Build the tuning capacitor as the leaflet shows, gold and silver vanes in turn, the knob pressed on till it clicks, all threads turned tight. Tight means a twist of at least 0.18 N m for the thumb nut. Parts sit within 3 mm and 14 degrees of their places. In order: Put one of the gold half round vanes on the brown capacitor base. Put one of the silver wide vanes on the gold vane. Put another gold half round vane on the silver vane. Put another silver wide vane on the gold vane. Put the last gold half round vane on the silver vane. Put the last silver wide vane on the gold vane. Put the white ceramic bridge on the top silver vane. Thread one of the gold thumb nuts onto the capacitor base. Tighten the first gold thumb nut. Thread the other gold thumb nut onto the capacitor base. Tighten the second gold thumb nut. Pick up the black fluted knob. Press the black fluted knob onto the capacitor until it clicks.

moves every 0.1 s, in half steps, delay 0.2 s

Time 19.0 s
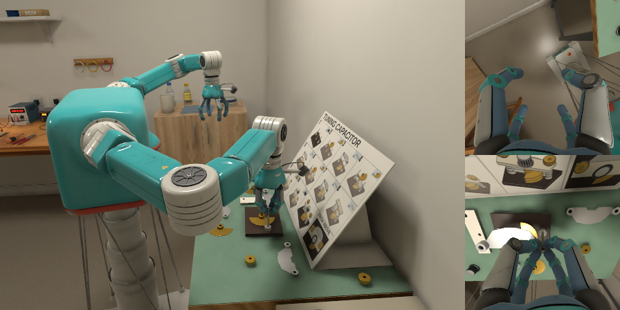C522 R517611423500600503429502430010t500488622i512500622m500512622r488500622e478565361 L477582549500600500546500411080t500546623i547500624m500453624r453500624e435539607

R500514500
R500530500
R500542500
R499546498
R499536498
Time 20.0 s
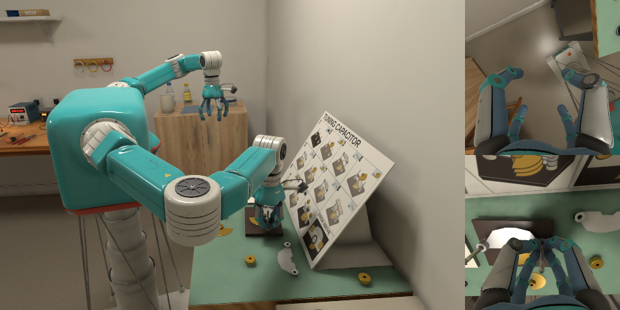C522 R517623424500600503428502430010t500488622i512500622m500512622r488500622e478571361 L477582549500600500546500411080t500546623i547500624m500453624r453500624e435539607

R499496498t500502499i496500498m500496498r504500498
R499494498t500499500i501500500m500501500r499500500
R500488500t500498500i502500500m500502500r498500500
R498474501t500497500i503500500m500503500r497500500
R498454504t500496500i504500500m500504500r496500500
R497424515t500489500i512500500m500511500r489500500
R496404534500502500500m500511500r489500500
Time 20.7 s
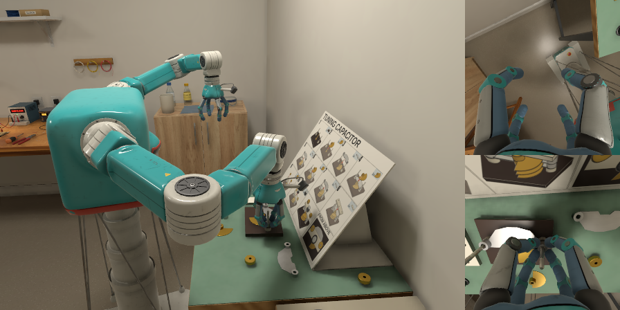C522 R517621424500600503428502430015t500486622i514500623m500514623r486500623e478570361 L478582549500600500546500411080t500546623i547500624m500453624r453500624e435539607

R494418566500506500500t500493500
R492446593498508501500t500497501m500504501e560484570
R492474609498510501500m500502501e562474581
R491490611499510498500e557480588
R490498610500510500500i501500500e550496588
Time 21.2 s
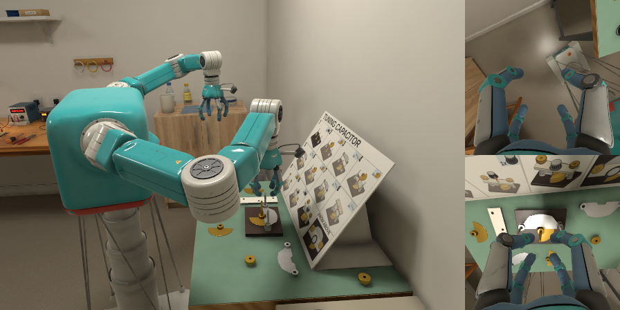C522 R516601437500600502426502433038t500474623i525500623m500526623r474500623e487564371 L478582549500600500546500411080t500546623i547500624m500453624r453500624e435539607

R490504610500508500500e543486593
R492530609500508500500e536500594
R492560609499510498500
R491588599497508500500
R493592587500506500500
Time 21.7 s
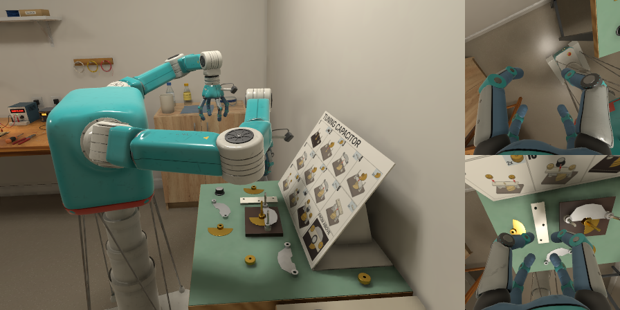C522 R514603467500600501421501439039t500474623i527500623m500527623r474500623e500561395 L478582549500600500546500411080t500546623i547500624m500453624r453500624e435539607

R495570558500504500500
R495538529
R497512510502502499500
hold
hold
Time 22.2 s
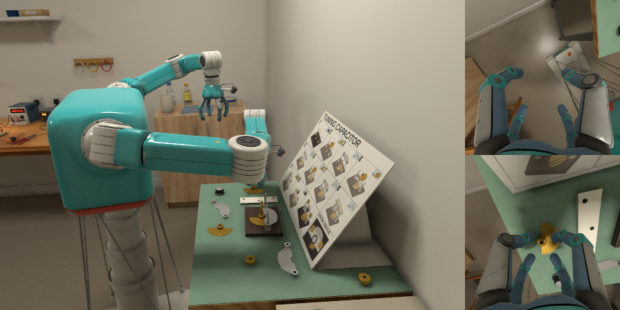C522 R512623486500600499418499443039t500474623i527500623m500527623r474500623e503571414 L478582549500600500546500411080t500546623i547500624m500453624r453500624e435539607

hold
hold
R494512499t500509500i492500501m500491500r507500501
R490526500500502500500t500512500i489500501m500487500r511500501
R493526501t500513500i488500500m500487500r512500500
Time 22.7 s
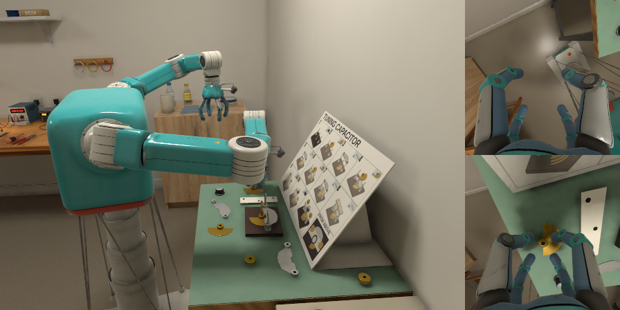C522 R512623487500600500417500444039t500474623i527500623m500527623r474500623e503572414 L478582549500600500546500411080t500546623i547500624m500453624r453500624e435539607

R497516500t500506499i493500499m500493499
R499508498t500505499i493500499m500494499r507500499
Ri496500498m500496498r503500498
Rt500507497i490500496m500490496r508500496
Rt500511494i485500492m500484492r513500493
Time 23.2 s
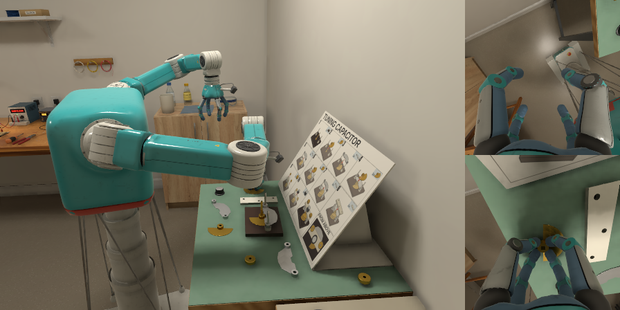C522 R511628487500600500417500445014t500486624i515500623m500514623r487500623e502574414 L477582549500600500546500411080t500546623i547500624m500453624r453500624e435539607

Rt500512493i483500491m500483491r514500492
hold
R499502498
R498492497i484500492r512500493
R497478487
R495452455502496499500
R492432422502492499500
R491426392500490500500
R489428376498488501500
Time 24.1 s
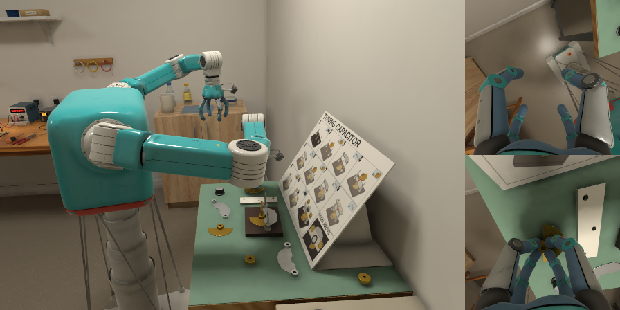C522 R510623483500600500417500444012t500488623i515500623m500513623r488500622e502572410 L478582549500600500546500411080t500546623i547500624m500453624r453500624e435539607

R489432371498488501500
R488440372501488502500
R490466381501488502500
R491490395500490500500
R494504431498494501500
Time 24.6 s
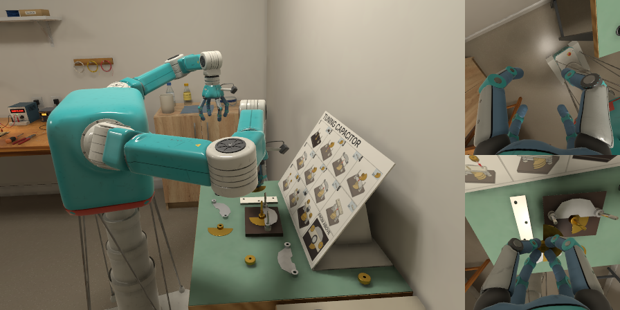C522 R509606450501600500424501435012t500488623i515500623m500513623r488500622e493560379 L478582549500600500546500411080t500546623i547500624m500453624r453500624e435539607

R496508462498496501500
hold
R499500496
hold
hold
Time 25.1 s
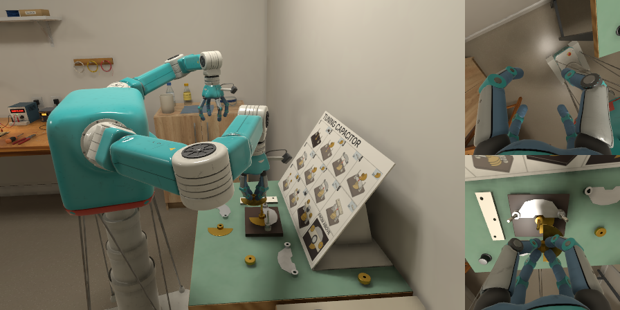C522 R508606434500600500428500431012t500488623i515500623m500513623r488500622e483557365 L478582549500600500546500411080t500546623i547500624m500453624r453500624e435539607

hold
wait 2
R511502504499500498500i483500491m501484491r511500494
R523506510
R526506510499500498500
R522504508
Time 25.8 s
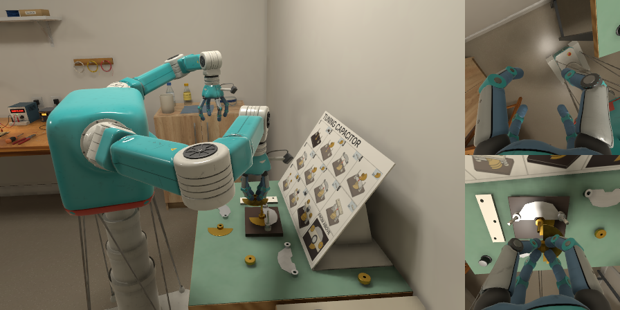C522 R509607434500600500428500431012t500488623i515500623m500513623r488500622e483557366 L477582549500600500546500411080t500546623i547500624m500453624r453500624e435539607

R511504504499498498500
R503506500
R499512498
R497514500
R497508500
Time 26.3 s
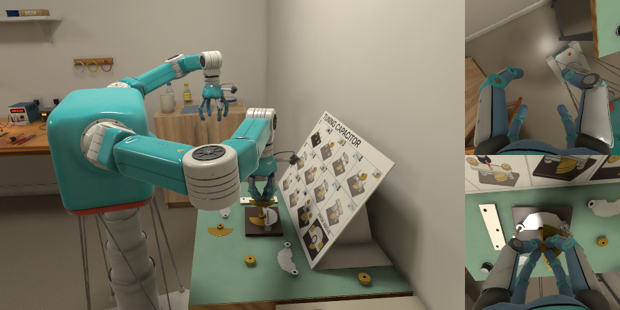C522 R514609436501600499428500431012t500488623i515500623m500513623r488500622e486559369 L478582549500600500546500411080t500546623i547500624m500453624r453500624e435539607

hold
hold
R499512498
R500528500
R500540500i483499491m501484492r511499495
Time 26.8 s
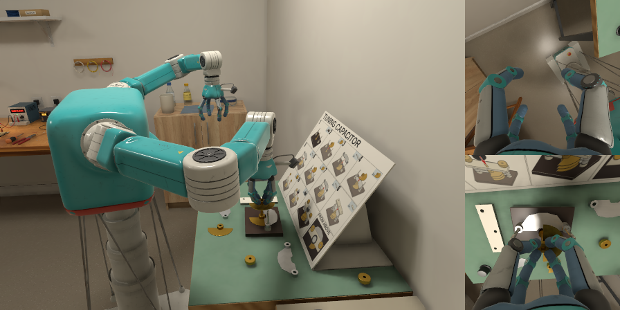C522 R514611436501600499428500431012t500488623i515500623m500513623r488500622e486560369 L478582549500600500546500411080t500546623i547500624m500453624r453500624e435539607

R499540498i483499491m501484492
R499528498i483499491m501484492
R500516500i483499491m501483491r511499494
Ri483499491m501483491r511499494
Rm501483491r511499494
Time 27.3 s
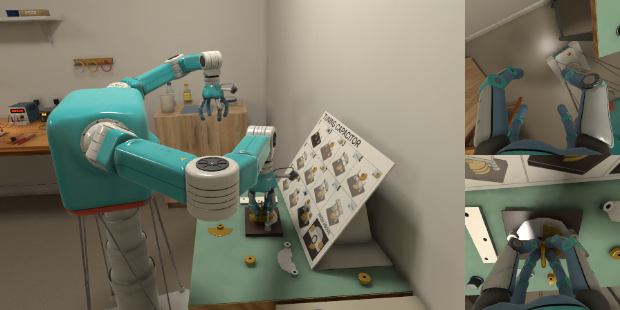C522 R514621436501600499428500431012t500488623i514500623m500513623r488500622e486565369 L478582549500600500546500411080t500546623i547500624m500453624r453500624e435539607

Ri483499491m501483491r511499494
Rm501483491r511499494
Rt500509496i487499494m501487494r508499496
Rt500503499i496500498m500495498r503500499
R499500498t500499500i501500500m500501500r499500500
R499498498t500498500i502500500m500502500r498500500
R500492500t500497500i503500500m500503500r497500500
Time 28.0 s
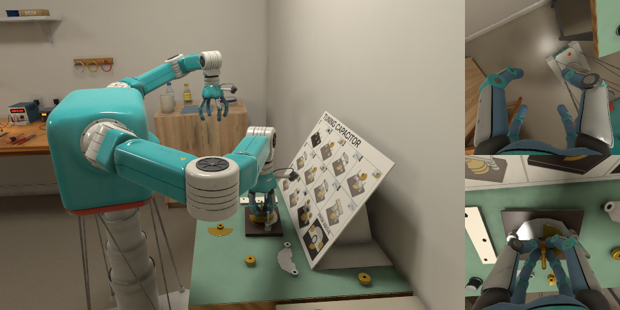C522 R514621436501600499428500431013t500487623i515500623m500514623r488500622e486565369 L477582549500600500546500411080t500546623i547500624m500453624r453500624e435539607

R500476500t500496500i504500500m500504500r496500500
R499456498500502500500t500490500i509500500m500511500r490500500
R499434493500514500500r490500500
R502426483500532500500m500507500
R508446465500560500500t500497500
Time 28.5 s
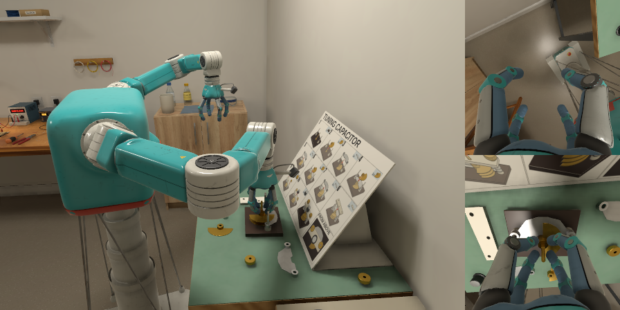C522 R514617436501600499428500431025t500481623i520500623m500519623r482500623e486563369 L478582549500600500546500411080t500546623i547500624m500453624r453500624e435539607

R511472450500584500500r498500501
R512490444500596500500e469474471
R512496442502602499500e468476472
R512496442500602500500
R514496440500602500500
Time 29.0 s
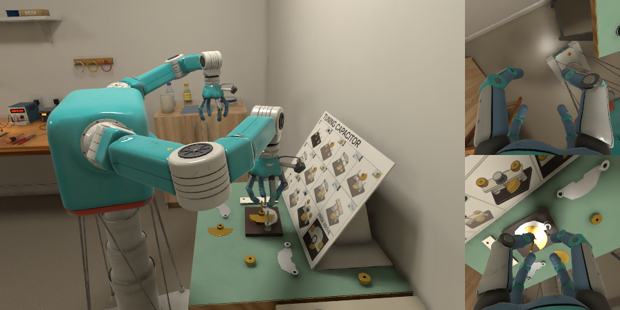C522 R517606426500600498401500484038t500474623i526500623m500526623r474500623e481555363 L478582549500600500546500411080t500546623i547500624m500453624r453500624e435539607

R514498440499602498500
R514498443499600498500
R512496442500602497500
R512496442502602499500
R512496442500600500500
